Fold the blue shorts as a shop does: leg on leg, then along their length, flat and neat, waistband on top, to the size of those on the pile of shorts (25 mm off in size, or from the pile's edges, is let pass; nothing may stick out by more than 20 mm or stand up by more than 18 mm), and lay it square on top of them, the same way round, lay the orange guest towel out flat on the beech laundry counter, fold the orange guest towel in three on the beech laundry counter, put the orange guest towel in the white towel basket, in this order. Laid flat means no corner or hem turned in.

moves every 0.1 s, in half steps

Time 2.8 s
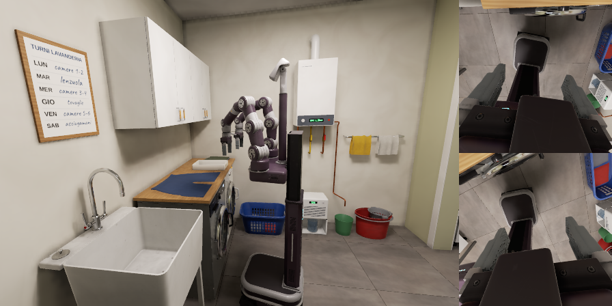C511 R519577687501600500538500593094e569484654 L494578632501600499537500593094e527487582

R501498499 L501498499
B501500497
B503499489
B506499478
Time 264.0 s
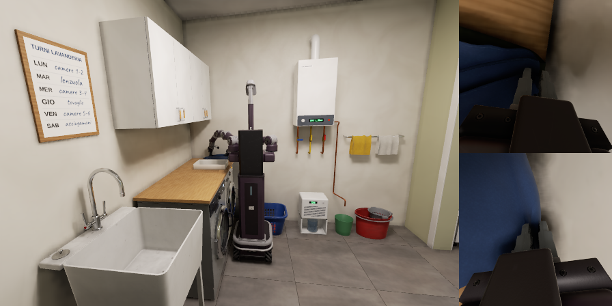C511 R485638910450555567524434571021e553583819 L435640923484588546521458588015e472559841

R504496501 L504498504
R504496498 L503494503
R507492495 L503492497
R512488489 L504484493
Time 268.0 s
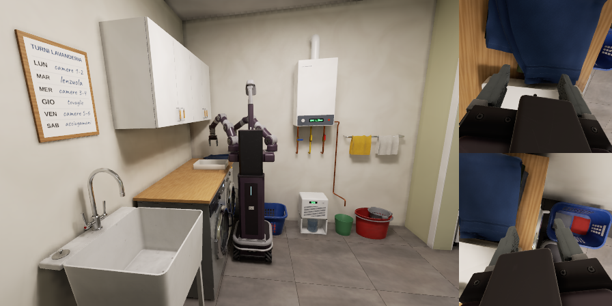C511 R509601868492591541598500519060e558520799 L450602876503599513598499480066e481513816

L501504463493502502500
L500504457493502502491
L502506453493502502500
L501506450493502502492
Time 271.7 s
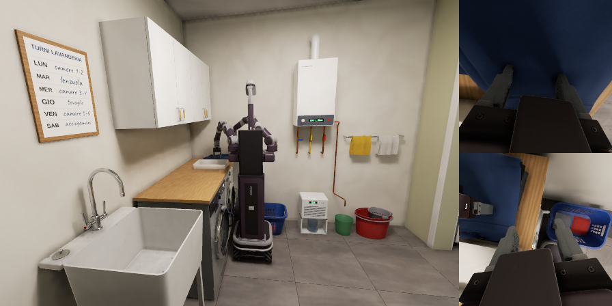C511 R509601868492591541598500519060e558520799 L460641879500600500599500484070e480535833

hold
hold
hold
L501500499
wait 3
L501500499
hold
hold
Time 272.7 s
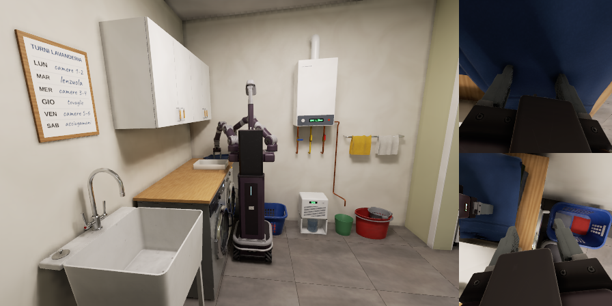C511 R509601868492591541598500519060e558520799 L460642879500600500599500484070e480535833

L499500499500502500500
hold
L496500499500502500500
L494500497500504500500
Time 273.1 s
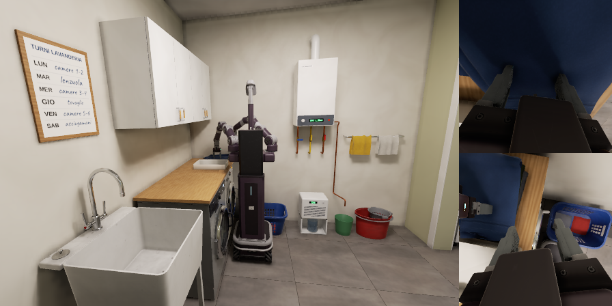C511 R509601868492591541598500519060e558520799 L459642879500600500598500482070e480535833

L493500499
L493500499500504500497
L493500499500504500500
L494500497500504500500
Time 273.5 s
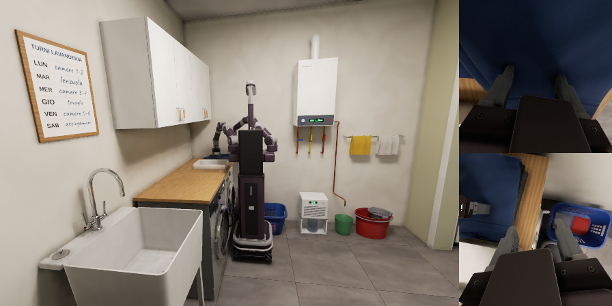C511 R509601868492591541598500519060e558520799 L457642879501600500598499479067e478536833

L494500497501504501500
L493500499500504503500
L493500499499504501500
L494500500500504500503
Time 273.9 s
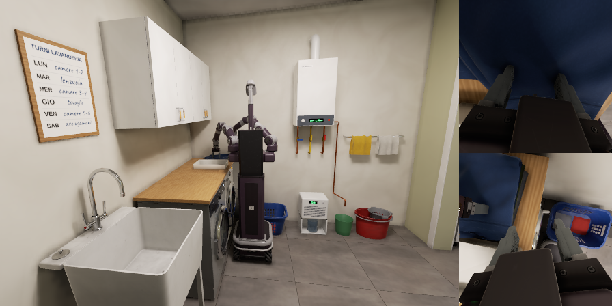C511 R509601868492591541598500519060e558520799 L456642879500600499597500477067e478537834

L496500499
L497500497
hold
hold
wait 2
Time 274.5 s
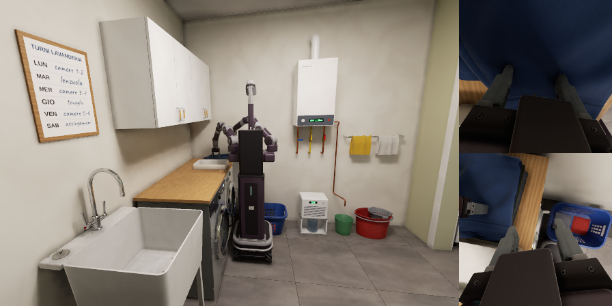C511 R509601868492591541598500519060e558520799 L455642879500600500597500476070e477537833

L500488500503494500497
L499476501508488500494
L497466503510486501500
L499460504510486501500
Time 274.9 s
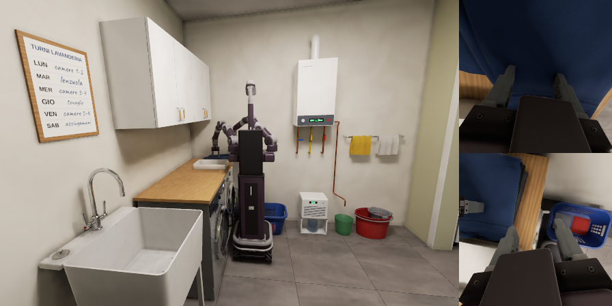C511 R509601868492591541598500519060e558520799 L455637880500600505599501484064e478533831

L499460507510486498500
L498466509510484498500
L495474512510476495500
L494480516511470494495
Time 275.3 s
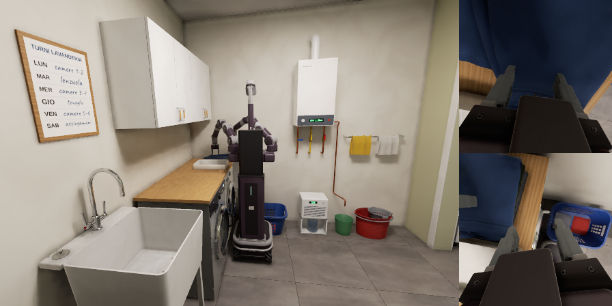C511 R509601868492591541598500519060e558520799 L454631883501599512600499499062e478529829

L491484519511466494500
L488484522511466494497
L487484526511466494500
L486484531511466494497
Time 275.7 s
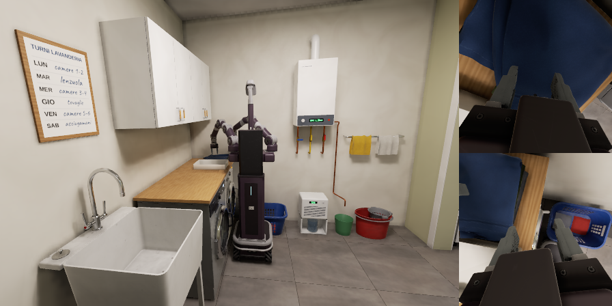C511 R509601868492591541598500519060e558520799 L451628889501598520597494523053e477529828

L486486533511466494500
L485486535511464494497
L485488535511466494500
L485488535512466495497
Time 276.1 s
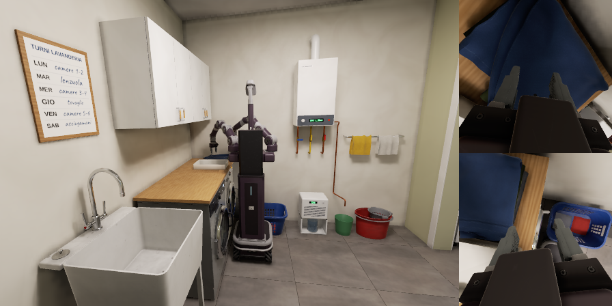C511 R509601868492591541598500519060e558520799 L448626896500596527588487546047e476531830

L485492535514466494500
L486492533514466494500
L486494531511466494500
L489494530511466494496
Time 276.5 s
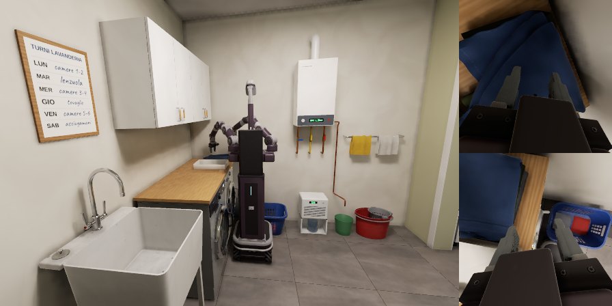C511 R509601868492591541598500519060e558520799 L444625904497594534573479565043e475534831

L490496529509468492500
L490500526505470491500
L490506526502472491500
L492508527502472491497
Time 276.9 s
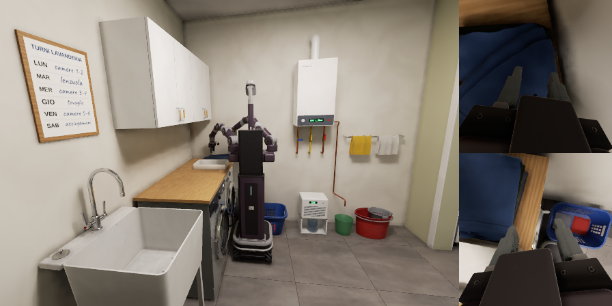C511 R509601868492591541598500519060e558520799 L442626910495593536555473579040e474539834

L492510527505472491500
L493510526505472491500
L493510523505472491500
L493510520504472490500
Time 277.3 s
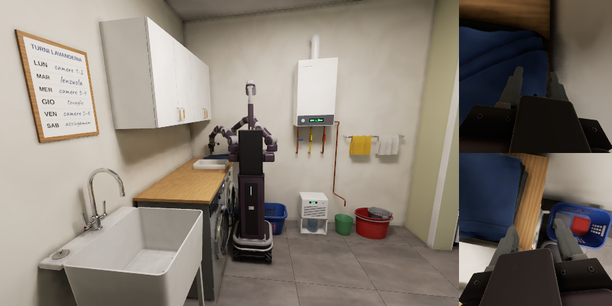C511 R509601868492591541598500519060e558520799 L440629916494593537536467587040e473546837

L494508516504472490500
L496506513504474493497
L499502507503484497500
L501500501501494499500
